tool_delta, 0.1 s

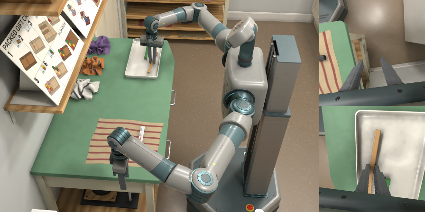R -63 1373 1841, 0 100 0, -98 0 21, 13. L -164 1302 928, 0 100 0, -11 0 -99, 50. Base. Camera 2195, -1 69 73, 100 2 0

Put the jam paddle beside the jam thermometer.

R505501472500500500496 L500500500 B500500500
